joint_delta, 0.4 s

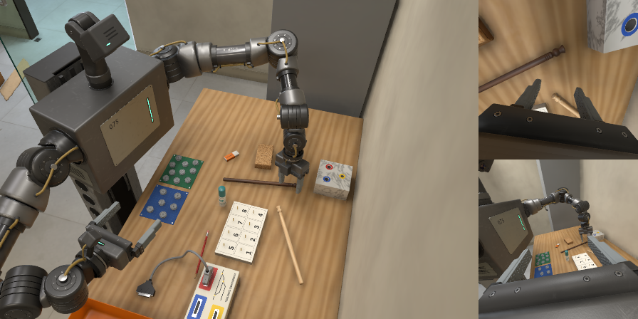R joints 30 71 -2 126 -42 53 -99, 371 -254 392, -6 99 -13, 100 7 7, 110. L joints 102 35 -121 99 -56 4 50, 558 251 71, 10 -13 -99, 97 -22 12, 65. Torso joints 690. Base. Camera 826 -547 1145, -34 57 -75, 86 51 0

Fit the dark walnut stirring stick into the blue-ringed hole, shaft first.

L514447453403451622298500 B500500500
